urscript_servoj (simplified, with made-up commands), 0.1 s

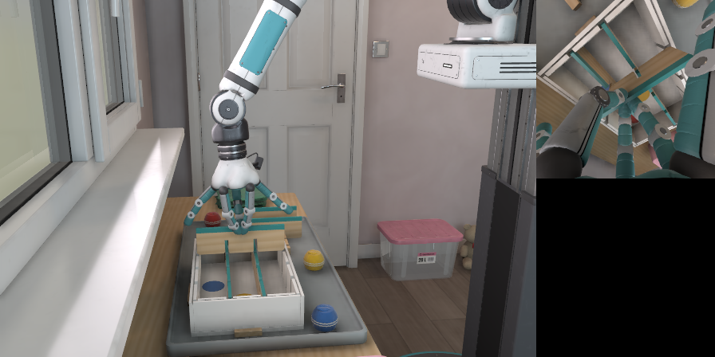R joints -17 66 83 8 34 -88, 594 181 869, -9 6 -99, -13 99 7, 1, tips 0 -9 147, 111 -36 131, 4 7 149, -6 7 148, -111 -36 129. Torso joints 877. Base. Camera 512 1178 1256, 2 -96 -27, -100 -2 -1
servoj([-0.2890, 1.1594, 1.4512, 0.1478, 0.6016, -1.5391])
rq_move(253)
set_thumb([0.000, -0.009, 0.147])
set_index([0.111, -0.036, 0.131])
set_middle([0.004, 0.007, 0.149])
set_ring([-0.006, 0.007, 0.148])
set_little([-0.111, -0.036, 0.129])
set_torso([0.877])
set_base([0.000, 0.000, 0.0000])

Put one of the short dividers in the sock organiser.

servoj([-0.2893, 1.1804, 1.4380, 0.1494, 0.5928, -1.5401])
rq_move(212)
set_thumb([0.000, 0.021, 0.124])
set_index([0.113, -0.037, 0.130])
set_middle([-0.015, -0.021, 0.123])
set_ring([0.011, -0.014, 0.128])
set_little([-0.111, -0.036, 0.130])
